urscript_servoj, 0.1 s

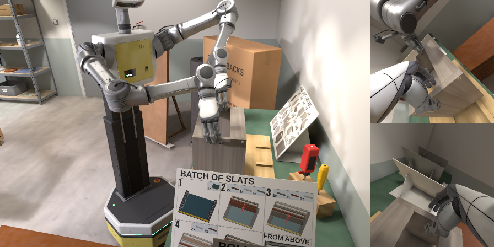R joints 72 25 -60 78 35 -100 111, 802 -90 1021, 16 13 -98, 63 -78 0, 39, tips 14 23 134, 25 79 136, 7 79 135, -12 79 131. L joints 108 62 -123 123 46 -25 59, 621 128 1021, 12 10 -99, -63 77 0, 40, tips 14 -23 134, 25 -78 135, 6 -79 136, -11 -79 132. Torso joints 862. Base. Camera 1364 -731 1509, -67 58 -45, 67 75 -3
servoj([1.2605, 0.4442, -1.0397, 1.3572, 0.6098, -1.7421, 1.9418]) # right
rq_move(158) # right
set_thumb([0.014, 0.023, 0.134]) # right
set_index([0.025, 0.079, 0.136]) # right
set_middle([0.007, 0.079, 0.135]) # right
set_ring([-0.012, 0.079, 0.131]) # right
servoj([1.8916, 1.0844, -2.1490, 2.1449, 0.7951, -0.4371, 1.0368]) # left
rq_move(157) # left
set_thumb([0.014, -0.023, 0.134]) # left
set_index([0.025, -0.078, 0.135]) # left
set_middle([0.006, -0.079, 0.136]) # left
set_ring([-0.011, -0.079, 0.132]) # left
set_torso([0.862])
set_base([0.000, 0.000, 0.0000])

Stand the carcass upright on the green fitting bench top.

servoj([1.2347, 0.4366, -1.0504, 1.3524, 0.5872, -1.7212, 1.9516]) # right
servoj([1.8271, 1.0798, -2.1189, 2.1347, 0.7348, -0.4530, 1.0593]) # left
rq_move(158) # left
set_thumb([0.014, -0.022, 0.134]) # left
